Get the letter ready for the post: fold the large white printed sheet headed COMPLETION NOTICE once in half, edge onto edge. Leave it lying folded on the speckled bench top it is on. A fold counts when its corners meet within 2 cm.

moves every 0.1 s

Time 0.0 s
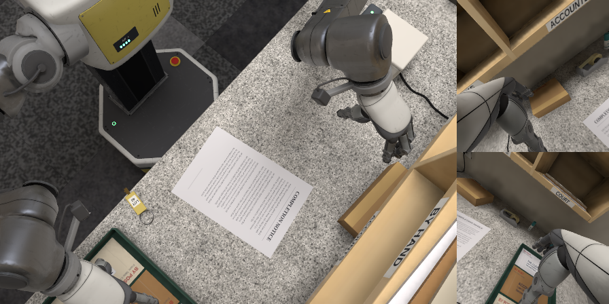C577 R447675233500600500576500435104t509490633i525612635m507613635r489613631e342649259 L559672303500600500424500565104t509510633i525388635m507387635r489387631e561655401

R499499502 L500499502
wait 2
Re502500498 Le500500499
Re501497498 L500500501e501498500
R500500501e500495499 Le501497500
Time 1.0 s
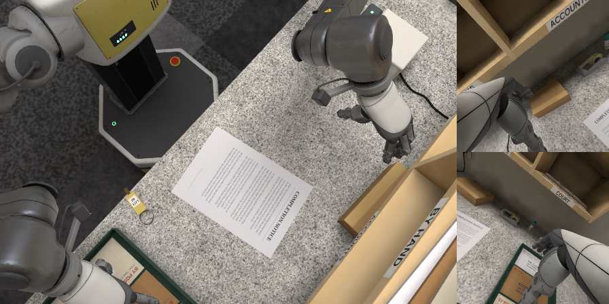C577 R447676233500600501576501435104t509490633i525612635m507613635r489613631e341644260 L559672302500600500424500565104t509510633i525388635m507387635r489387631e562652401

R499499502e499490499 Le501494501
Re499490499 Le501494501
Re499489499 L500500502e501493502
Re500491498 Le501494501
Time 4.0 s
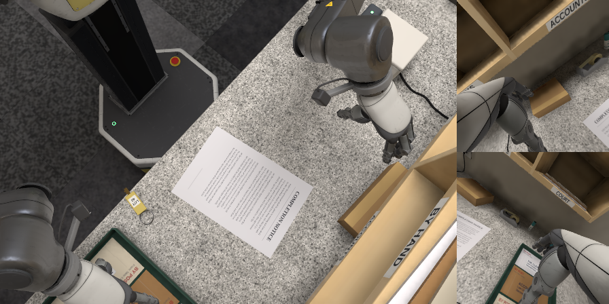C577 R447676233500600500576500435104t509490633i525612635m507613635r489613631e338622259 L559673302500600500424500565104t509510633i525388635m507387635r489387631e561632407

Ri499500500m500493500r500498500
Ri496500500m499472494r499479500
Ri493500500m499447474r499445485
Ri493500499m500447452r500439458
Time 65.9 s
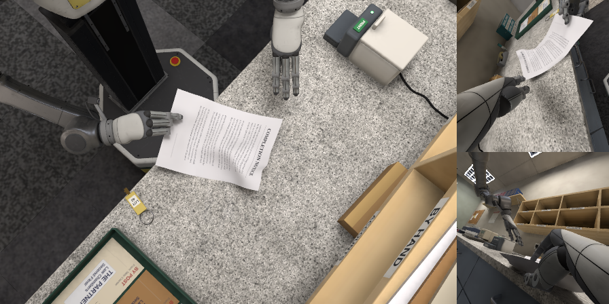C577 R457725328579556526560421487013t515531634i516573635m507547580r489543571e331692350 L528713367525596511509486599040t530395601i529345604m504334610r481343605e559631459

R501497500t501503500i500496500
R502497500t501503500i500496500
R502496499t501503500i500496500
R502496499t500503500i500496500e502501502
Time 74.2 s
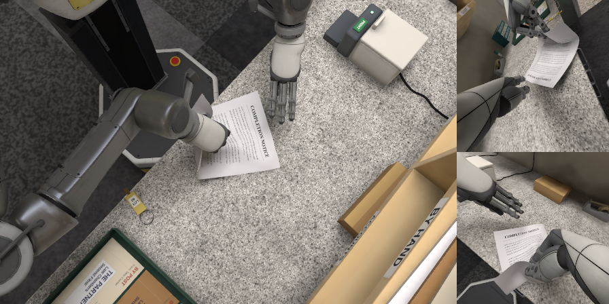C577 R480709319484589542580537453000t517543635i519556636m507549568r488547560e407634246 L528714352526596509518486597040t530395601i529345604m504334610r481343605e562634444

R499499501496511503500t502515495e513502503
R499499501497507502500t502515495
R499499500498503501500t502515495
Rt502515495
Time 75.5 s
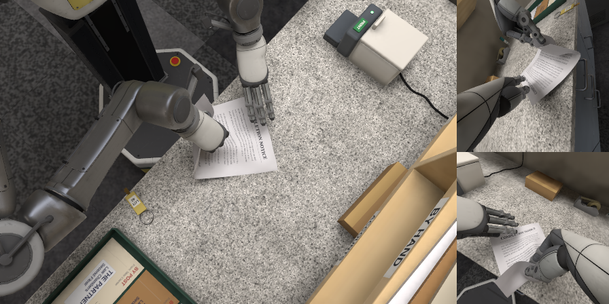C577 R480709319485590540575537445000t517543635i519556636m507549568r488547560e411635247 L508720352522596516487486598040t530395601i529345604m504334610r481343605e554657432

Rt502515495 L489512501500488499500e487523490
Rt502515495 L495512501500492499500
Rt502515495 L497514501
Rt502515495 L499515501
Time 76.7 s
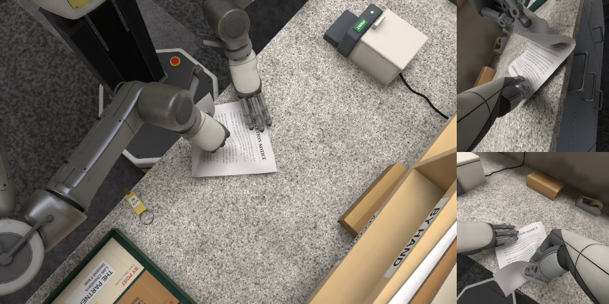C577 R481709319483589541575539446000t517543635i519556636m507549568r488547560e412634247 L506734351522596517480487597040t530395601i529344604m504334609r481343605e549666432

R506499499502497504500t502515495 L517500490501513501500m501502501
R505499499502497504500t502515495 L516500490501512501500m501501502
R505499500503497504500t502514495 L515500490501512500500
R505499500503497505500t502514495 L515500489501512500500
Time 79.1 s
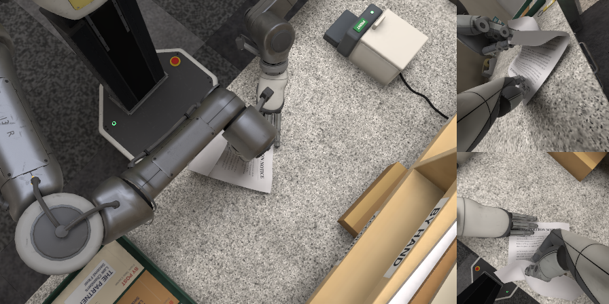C577 R494711317443565551554576463000t517543635i519557636m507549568r488547560e438623255 L521734340526596508518487597039t530395601i529345604m505335610r481343605e558649429

R514504497503499513500t501514495
R514505497502499512500t501514495
R514506498503500512500t501514495
R511504498502500509500t501514495e522507517 Lm502502503
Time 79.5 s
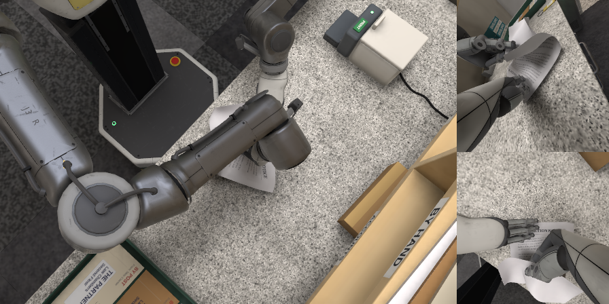C577 R500712316432551553539586468000t517543635i519556636m507549568r488547560e449627262 L521734340526596508518487598039t530395601i529345605m503335610r481343605e558649429

Rt501515495e513502510
Rt501514495
R497500500500500500500t501514495
Rt501514495 Lm502503503
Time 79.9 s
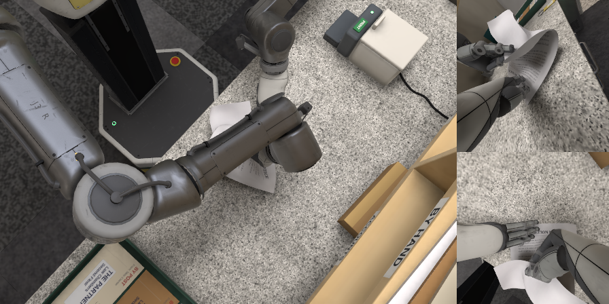C577 R501713316430547553536588469000t517543635i519556636m507549568r488547560e452627264 L522734340526596508518487598039t530395601i529345605m504334610r481343605e558649429

Rt501514495
Rt501514496
Rt501515496
Rt501515495 Lm503502503
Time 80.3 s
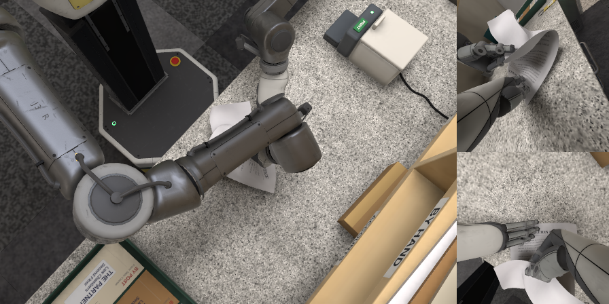C577 R501713316430547553536588469000t517543635i519556636m507549568r488547560e452627264 L522734340526596508518487598039t530395601i529345605m504334610r481343605e558649429

Rt501514495
Rt501514495
Rt501514495 Lm503503502
Rt501514495
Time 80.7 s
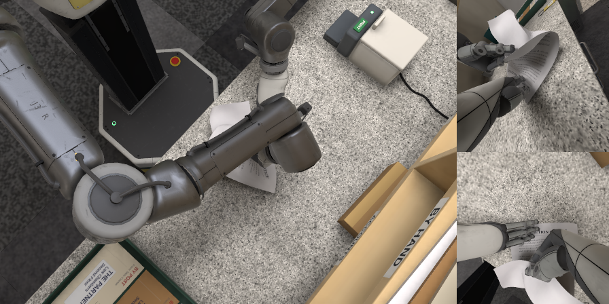C577 R501713316430547553536588469000t517543635i519557636m507549568r488547560e452627264 L522734340526596508518487598040t530395601i529345605m505334610r481343605e558649429

R499501500t501514495 L499496501m503503501
R499503500500500501500t501514495 L500488503
R499505501500500502500t501514495 L504485508m501500501
R499506501501500502500t501514495 L509487514m498500501
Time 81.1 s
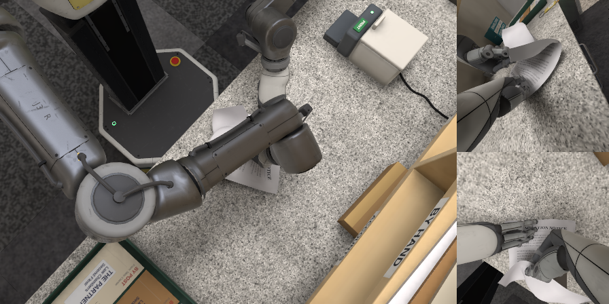C577 R501714315429546553534589469000t517543635i519556636m507549568r488547560e453628265 L522730341526596508518487597038t530395601i529345605m507336611r481343605e559646430

R499504501501500502500t501515495 L515490523m498499499
Rt501515495 L521491530500501501500m498498498
Rt501515495 L524489538501502503500m499498498e505468539
Rt501515495 L523484543502504506500e504457539
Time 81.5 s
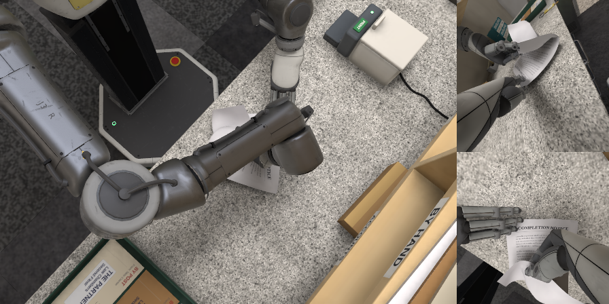C577 R501715316428544554532590470000t517543635i519556636m507549568r488547560e453629266 L531726354525597508520487597039t530395601i529345605m505334610r481343605e561637444

Rt501515495 L516479539503505509500e503451532
Rt501515495 L506473529503505510500
Rt501515495 L495465518503505509500
R498500499t501515495 L488456510503505509500
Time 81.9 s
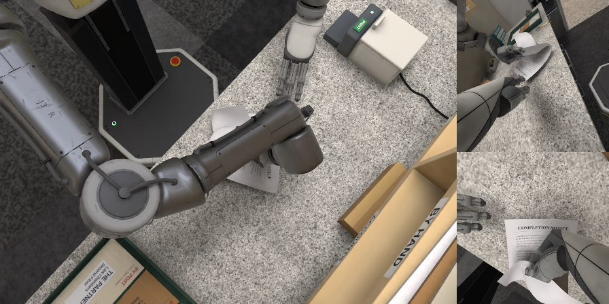C577 R501715316428544554533589469000t517543635i519556636m507549568r488547560e453629266 L535717366514599509528487595039t530395601i529345605m505334610r481343605e561617456

Rt501514495 L482456505504504508500
Rt501514495 L476463503503503506500
Rt501515495 L471474499e502482491
Rt501515495 L468484494e505484474
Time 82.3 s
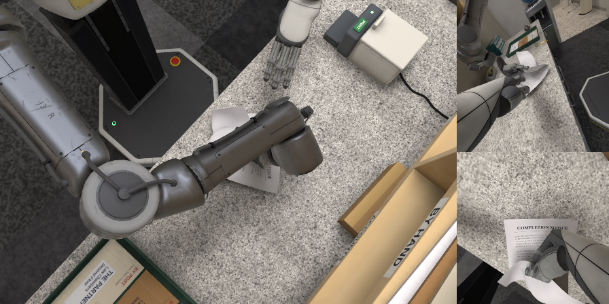C577 R501715316428544554533590470000t517543635i519556636m507549568r488547560e453629266 L525700368506599512534487593039t530395601i529345605m505334610r481343605e561604456

Rt501515495 L466489490e507468450
Rt501515495 L466491486e506462439
Rt501515495 L465492480501501501500e503472437
Rt501515495 L466494474e500487439
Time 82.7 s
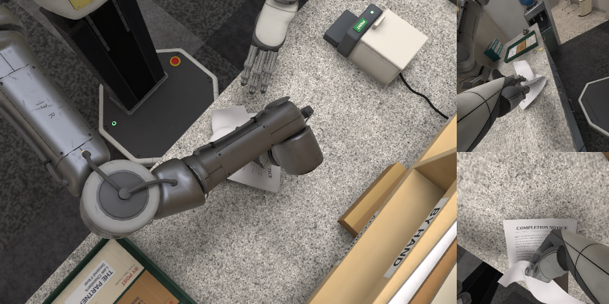C577 R501715315428544554533590470000t517543635i519556636m507549568r488547560e453630266 L511696362505599512535487593039t530395601i529345605m505334610r481343605e564592434

Rt501515495 L469494470e498496444
Rt501515495 L471496468e497503449
Rt501515495 L472497466e495507452
Rt501515495 L479498473e494505463
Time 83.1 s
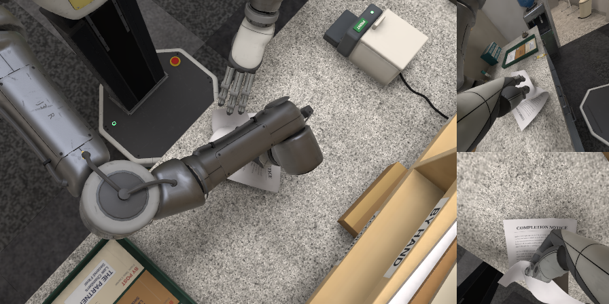C577 R501715316428544554533589469000t517543635i519556636m507549568r488547560e453629266 L499695349505599513535486593039t530395601i529345605m505334610r481343605e563592412

Rt501515495 L489499487e496503482
Rt501515495 Le500502498
Rt501515495
Rt501515495
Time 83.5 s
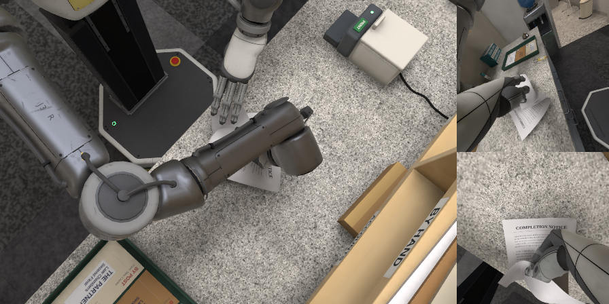C577 R501715315428544554533589469000t517543635i519556636m507549568r488547560e453629266 L497695345505599513535486593039t530395601i529345605m505334610r481343605e562593407

Rt501515495
Rt501515495
Rt501515495
R498499500t501515495 L499499500
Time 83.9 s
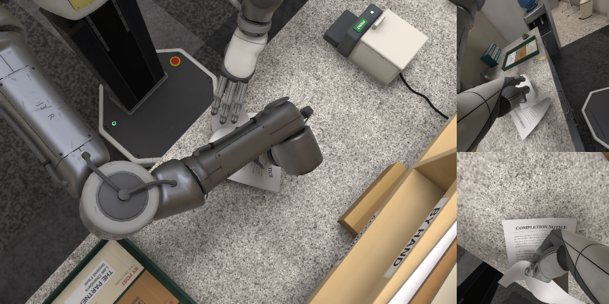C577 R501715315428544554533589469000t517543635i519556636m507549568r488547560e453629266 L497695345505599513535486593039t530395601i529345605m505334610r481343605e562593407

Rt501515495
Rt501515495
Rt501515495
Rt501515495 L498500498
R500500500t501515495 L495502486
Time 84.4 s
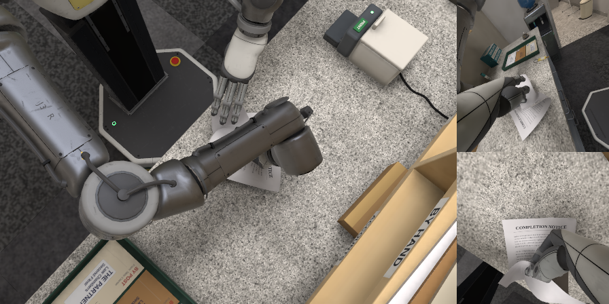C577 R501715315428544554533589469000t517543635i519556636m507549568r488547560e453629266 L497695344505599513535486593039t530395601i529345605m505334610r481343605e562593407

R500501500t501515495 L491504473
R500501499t501514495 L490506468
R499501499501499500500t501514495 L492509472e491506471
R499501500t501515495 L495511479
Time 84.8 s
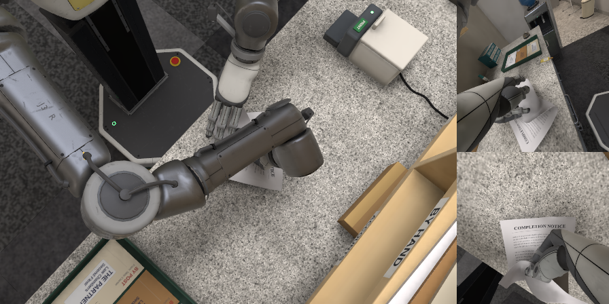C577 R501716315428544554533590470000t517543635i519556636m507549568r488547560e453630266 L494698332505599514535486592039t530395601i529345605m505334610r481343605e559595395

R500501501t501515495 L498512485
R501501502t501515495 L500515489
R501501501t501515495 L500518491
R500501500501500500500t501515495 L500519493
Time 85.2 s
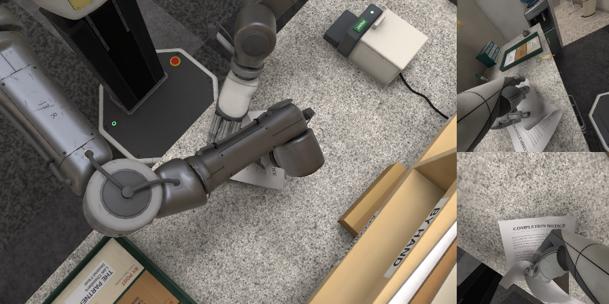C577 R502717315428544554533590471000t517543635i519556636m507549568r488547560e454631267 L494705327505599513535486593039t530395601i529345605m505334610r481343605e557600390

R500501500t501515495 L501519494
R500501501t501515495 L502518495
R500501501500499500500t501515495 L502516496
R500501501t501515495 L502515497
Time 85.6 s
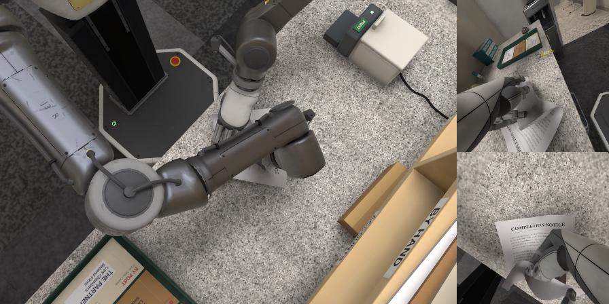C577 R502718315427543554533590472000t517543635i519556636m507549568r488547560e454632268 L495713325505599513535486593039t530395601i529345605m505334610r481343605e557608388

R500501500501500500500t501515495 L502515497
R500501500t501514495 L502514497e498511496
R500501500t501514495 L502513497
Rt501515495 L501507499
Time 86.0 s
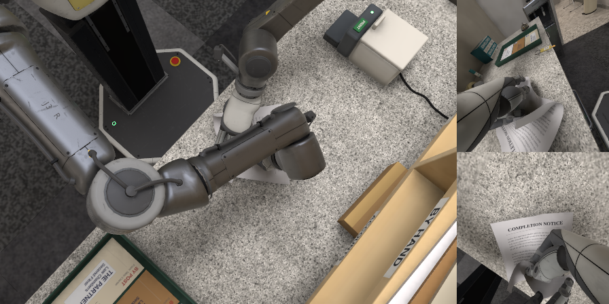C577 R503718315428543554533590473000t517543635i519556636m507549568r488547560e454633268 L496719323505599513535486593039t530395601i529345605m505334610r481343605e557613387

Rt501515495 L500502501
Rt501515495
Rt501515495
Rt501515495
Rt501515495
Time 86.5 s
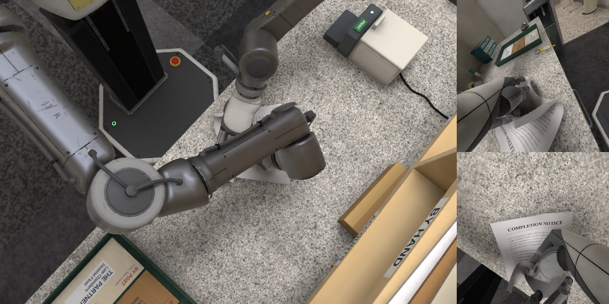C577 R503718315428543554533590472000t517543635i519556636m507549568r488547560e454633268 L497719323505599513535486593039t530395601i529345605m505334610r481343605e557614387

Rt501515495 L498493502
Rt501515495 L497481504
Rt501515495 L496472507
R499499501t501515495 L495470511
